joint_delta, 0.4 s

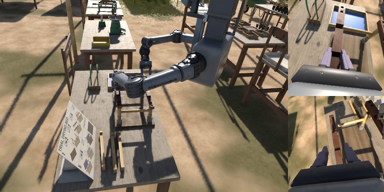R joints 81 20 -88 84 -68 33 -149, 423 47 281, -46 55 -70, 78 62 -3, 52. L joints 74 60 -95 100 -29 0 -106, 576 214 212, 46 -54 -71, -76 -65 0, 30. Torso joints 499. Base. Camera -241 1273 1079, 39 -72 -58, -85 -52 6

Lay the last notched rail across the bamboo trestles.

L485493496487516500489470 B500500500
